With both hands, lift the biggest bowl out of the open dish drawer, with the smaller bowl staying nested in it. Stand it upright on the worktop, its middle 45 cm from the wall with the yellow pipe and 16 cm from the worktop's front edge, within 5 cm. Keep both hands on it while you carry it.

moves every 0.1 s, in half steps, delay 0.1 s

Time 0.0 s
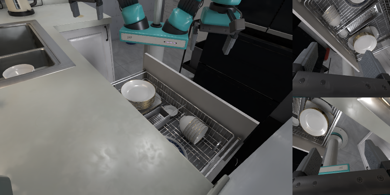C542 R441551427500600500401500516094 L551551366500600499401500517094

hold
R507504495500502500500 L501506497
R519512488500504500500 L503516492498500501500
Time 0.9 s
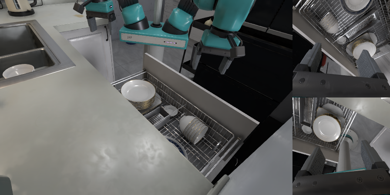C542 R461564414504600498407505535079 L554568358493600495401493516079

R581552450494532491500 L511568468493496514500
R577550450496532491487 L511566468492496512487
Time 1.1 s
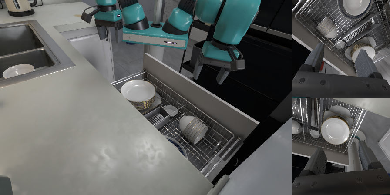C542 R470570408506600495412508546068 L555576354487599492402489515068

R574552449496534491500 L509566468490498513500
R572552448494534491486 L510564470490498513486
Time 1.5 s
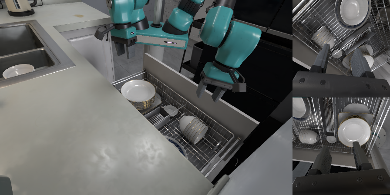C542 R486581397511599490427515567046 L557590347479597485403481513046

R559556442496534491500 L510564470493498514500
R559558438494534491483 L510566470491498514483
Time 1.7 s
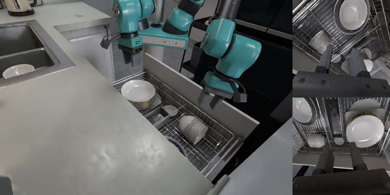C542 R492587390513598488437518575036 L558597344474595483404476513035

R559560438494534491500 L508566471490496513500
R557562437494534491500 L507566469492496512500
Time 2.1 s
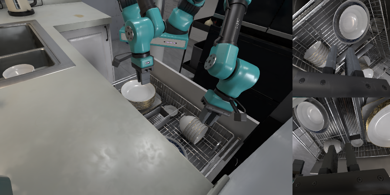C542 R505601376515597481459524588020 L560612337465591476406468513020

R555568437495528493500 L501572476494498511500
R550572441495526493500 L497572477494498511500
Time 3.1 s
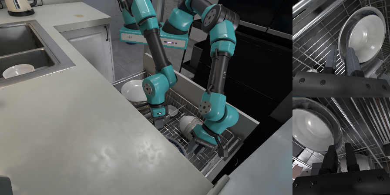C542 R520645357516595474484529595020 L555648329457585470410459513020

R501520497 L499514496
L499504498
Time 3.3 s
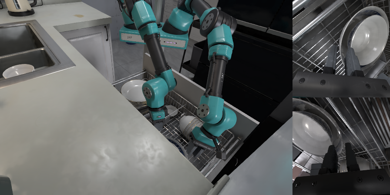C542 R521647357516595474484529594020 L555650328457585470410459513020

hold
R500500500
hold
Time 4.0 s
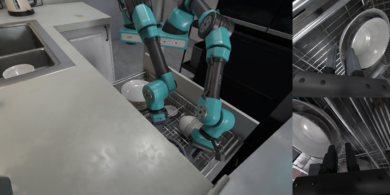C542 R521651356516595474484529594020 L553652326459585469409460511020

R506542489 L482538481
R506540489 L483538483
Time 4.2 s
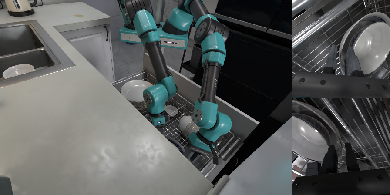C542 R522655354516595474483529594020 L551656324459586468409460509020

R505532491 L487530488
R503520492 L491518493
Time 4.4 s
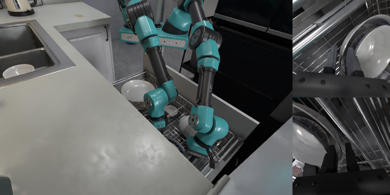C542 R523659353516595474483529594020 L550660323459586468409460509020

R502512495 L494510496
R501504497
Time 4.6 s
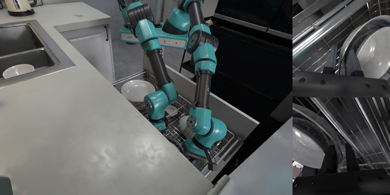C542 R523660353516595474483529594020 L549661322459586468409460509020

hold
R499500498500500500480 L500498500500498500480
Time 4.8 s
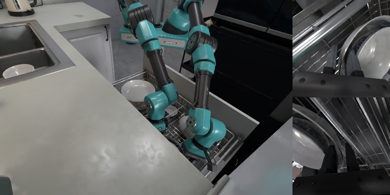C542 R523660353516595474483529594020 L549661322459586468409460509020

hold
R500500500 L500500500500500500500
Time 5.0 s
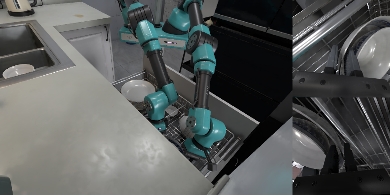C542 R523660352516595474483529594008 L549661323460586468409460509010

L502502499
hold
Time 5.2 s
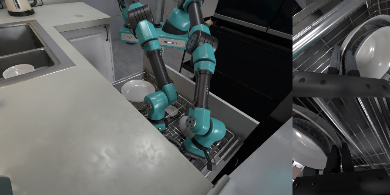C542 R523660352516595473483530594008 L549661323459586468409460510009

hold
R502494506 L503492501
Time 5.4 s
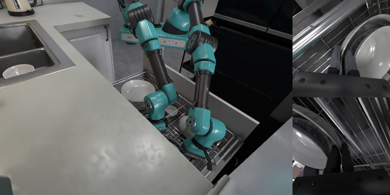C542 R523660352516595473483530594008 L549661323459586468409461510009

R505482507 L505480502
R507464508 L508460503499496503500
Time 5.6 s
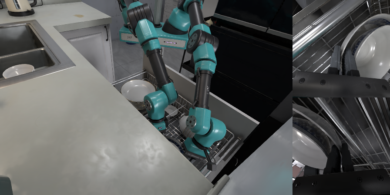C542 R523658353517595473483530594007 L550660324460586469408461510008

R511450511502500506500 L510442504
R518436519500500506500 L516424513
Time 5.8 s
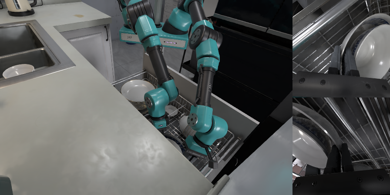C542 R524653354516595473483530594007 L551655324460586469409461510008

R523426530500500504500 L521414522498496505500
R526424539500498504500 L526412533496496506500
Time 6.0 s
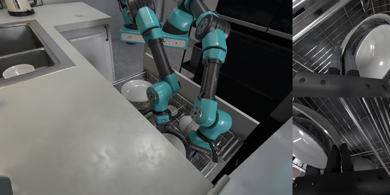C542 R526646356516595472484531594007 L553648327459586468409461511008

R533422549500498506500 L530412544
R532424554 L532414548498496505500
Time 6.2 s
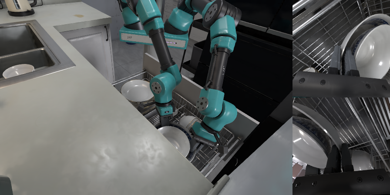C542 R530637361515595471483531594007 L556639332459585467409460511008

R528422554 L528410549
R517418547501498504500 L518404545
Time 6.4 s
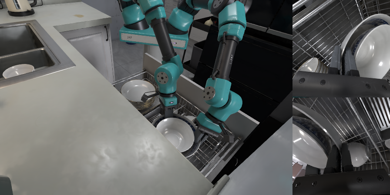C542 R533629367515595471483531593007 L560631338459585467409460511008

R503414540 L504402537
R490410534 L491392532
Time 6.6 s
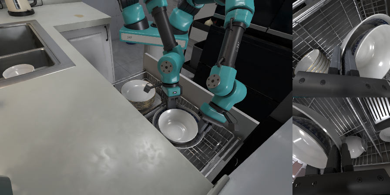C542 R534619371515595471482531593007 L560621342459585466409460510008

R479410530 L482392524499496503500
R476412527 L477396522
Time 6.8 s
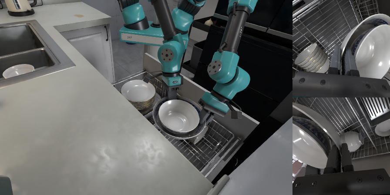C542 R532609374515594471482531593007 L558611345459585466409460510008

R474412526 L474398521
R468414523501498504500 L468398517
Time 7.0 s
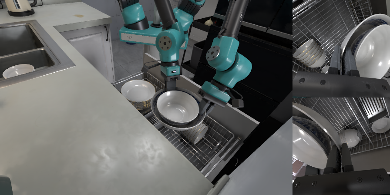C542 R529599377515595471482531593007 L556601348459585466409460510008

R458416519 L458402513
R442428510 L442414506498496505500
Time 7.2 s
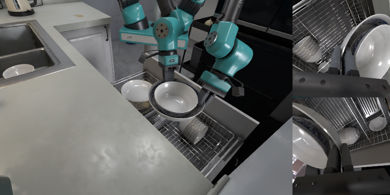C542 R525590379515594471483532593007 L551591350459585466409460510008

R428438503 L428424498
R419448498 L420434493
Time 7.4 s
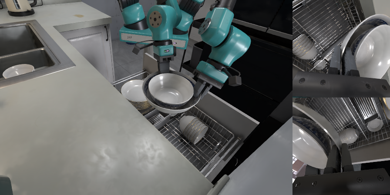C542 R517583379515594471482532593007 L544584351459585466409460509008

R415452493501498504500 L416438488497496503500
R409466489503496503500 L412452483
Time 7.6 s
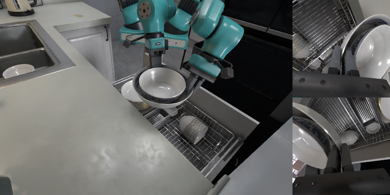C542 R508577379515594470482532593007 L535579350459585466409460509008

R405476484 L406464479
R404490480 L404478476
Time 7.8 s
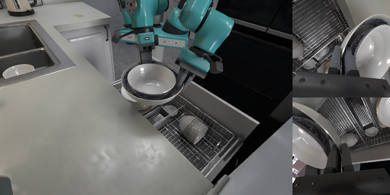C542 R498575377515595471481531593007 L525576348460585466409460508008

R404498480 L405484473497496503500
R405502477 L405490471
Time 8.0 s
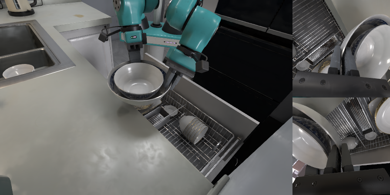C542 R488574375515594471481532593007 L515575346460585466409460508008

R405500477501496504500 L405488471
R402502476 L403490472
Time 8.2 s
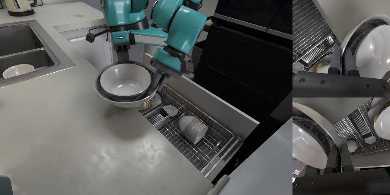C542 R478574372515595471481532593007 L505575344460585466409460508008

R401502479 L403490472
R402504476 L403492472496496506500
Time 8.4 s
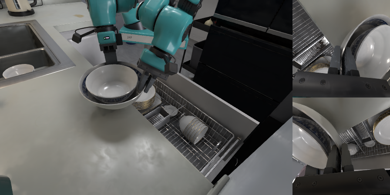C542 R467574370515595471481532593007 L494575341460585466409460508008

R405506477 L407494472
R417518481 L417506475497496503500
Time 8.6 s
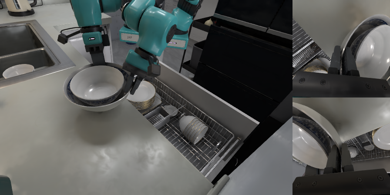C542 R457575367515595471480532593007 L484576339460585466409460507008

R432528486501496502500 L432518480
R449534490 L451524485
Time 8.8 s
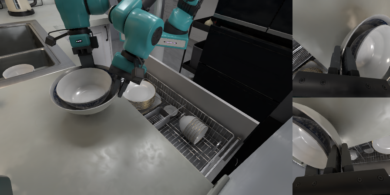C542 R449577365515595471481532593007 L477579337460585466409460507008

R466534496 L468522489
R480528497 L479516491
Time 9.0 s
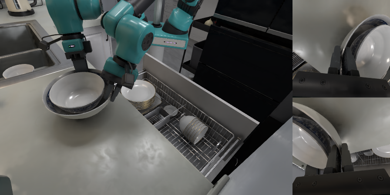C542 R446581365515594471480532593007 L473582337460585466409460507008

R487518499 L486508493
R494508500 L493498494
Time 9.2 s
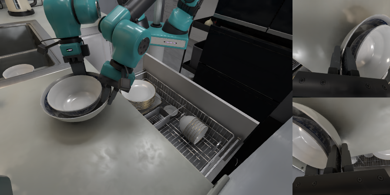C542 R444583364515594471480532593007 L472584336460585466409460507008

hold
R499502503
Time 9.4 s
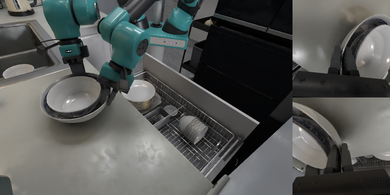C542 R444583364515594471480532593007 L471584336460585466409460507008

hold
L500492496
R499506503 L500496496
R501510502 L500500496
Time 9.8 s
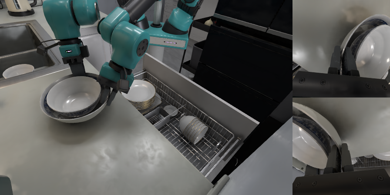C542 R444584364515594471480532593007 L471585336460585465409460507008

R499514503 L500504496
R500500500500500500500 L500494500500500500500
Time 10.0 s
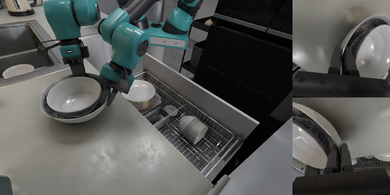C542 R444584364514594470480533592007 L471585336459584464409459508008

R500498500502498499500 L501492497503498501500
hold
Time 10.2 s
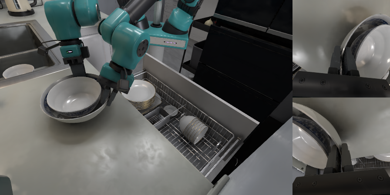C542 R444584364515594470480532593007 L471585336460585466409460508008

hold
L499494498
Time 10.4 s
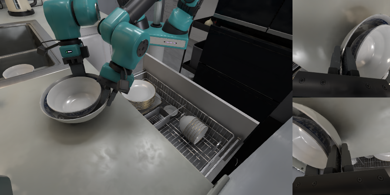C542 R444584364515594470480532593007 L471585336460585465409460508008

hold
R499502503503498501500 L499494498497496503500
R499506503 L499498496
R499510503 L500502496
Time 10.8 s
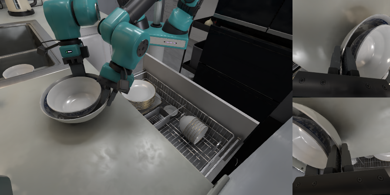C542 R444584364515594470480532592007 L471585336460585465409460507008

R500500500500500500500 L501494502500500500500
R501498502503498501500 L502492499501498502500
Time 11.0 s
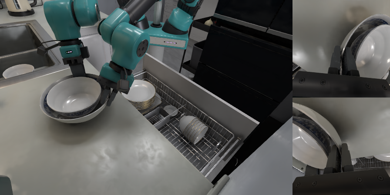C542 R444584364514594470480533592007 L471585336460584464409460508008

L499494498
hold
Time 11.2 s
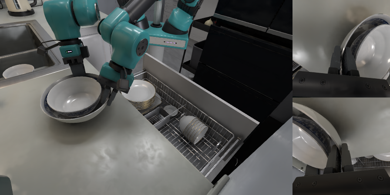C542 R444584364515594470480532592007 L472585336461585465408461508008

hold
hold
R499504503504498500500 L498496494500496504500
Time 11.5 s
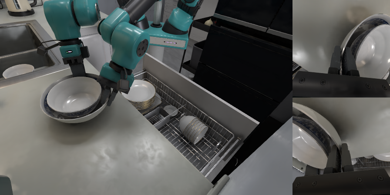C542 R444584364515594470480532592007 L472585336460585465408461508008

R499506503504498500513 L498504494500496504512
L498504494498496505500
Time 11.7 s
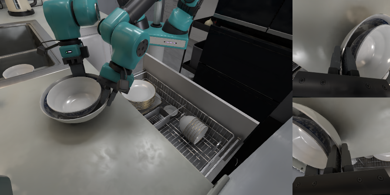C542 R444584364515594471480532593007 L471585336460585465409460508008

hold
hold
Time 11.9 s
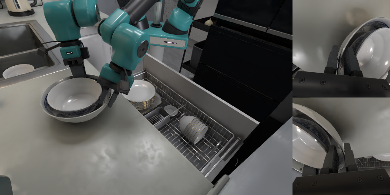C542 R444585365515595472479531593020 L471585336459584464409459507020

R500498500 L501500502
R499490503 L504492505
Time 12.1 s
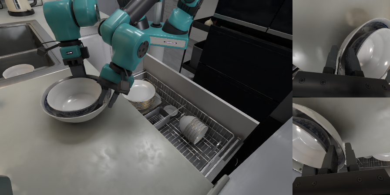C542 R444584365515595472479531593020 L471585336459584464409458506020

R496478506 L510480509
R494460511 L517464515
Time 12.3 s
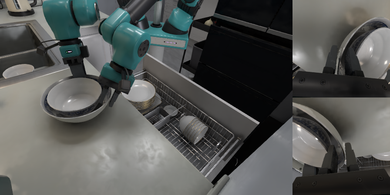C542 R443582365515595472479531593020 L472583337459584464409458506020

R494448517500500500512 L523450521500500500511
R496438523 L527442526
